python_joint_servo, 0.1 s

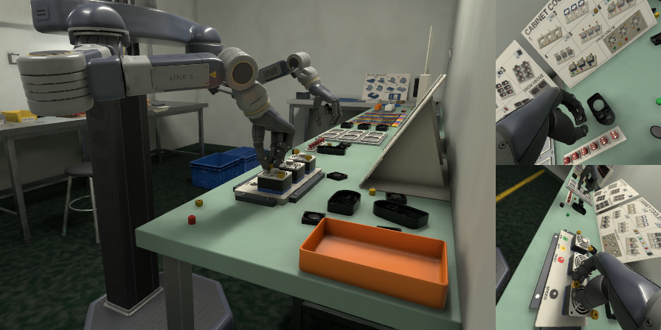R joints 49 82 -87 99 98 -60 -26, 461 -94 69, -1 0 -100, 31 95 0, 13, tips 12 33 123, 23 61 125, 6 62 125, -10 43 56, -22 42 51. L joints 90 75 -76 106 71 -71 12, 450 405 98, 0 0 -100, -100 0 0, 22, tips 16 -28 125, 24 -65 125, 6 -65 125, -10 -40 66, -22 -40 59. Torso joints 475. Base. Camera 775 -791 267, -45 85 -26, 88 47 0
right.servo_j([0.859, 1.430, -1.518, 1.730, 1.713, -1.053, -0.455])
right.gripper.move(0.013)
right.move_thumb(0.012, 0.033, 0.123)
right.move_index(0.023, 0.061, 0.125)
right.move_middle(0.006, 0.062, 0.125)
right.move_ring(-0.010, 0.043, 0.056)
right.move_little(-0.022, 0.042, 0.051)
left.servo_j([1.576, 1.303, -1.319, 1.849, 1.241, -1.244, 0.212])
left.gripper.move(0.022)
left.move_thumb(0.016, -0.028, 0.125)
left.move_index(0.024, -0.065, 0.125)
left.move_middle(0.006, -0.065, 0.125)
left.move_ring(-0.010, -0.040, 0.066)
left.move_little(-0.022, -0.040, 0.059)
torso.move(0.475)
base.move(0.000, 0.000, 0.000)

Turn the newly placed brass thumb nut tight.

right.servo_j([0.861, 1.429, -1.518, 1.732, 1.711, -1.052, -0.456])
right.move_thumb(0.013, 0.032, 0.123)
right.move_index(0.024, 0.061, 0.125)
right.move_ring(-0.010, 0.042, 0.058)
right.move_little(-0.021, 0.041, 0.051)
left.move_thumb(0.015, -0.028, 0.125)
left.move_middle(0.006, -0.066, 0.125)
left.move_little(-0.021, -0.040, 0.059)
